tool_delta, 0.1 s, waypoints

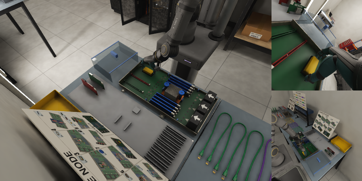R 39 652 607, 0 100 2, -77 -1 64, 69, tips 12 -1 104, 18 80 105, 3 80 105. Base. Camera 684, -4 81 58, 100 5 0

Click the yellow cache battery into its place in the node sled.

R500499491i500500500m500500500 B500500500
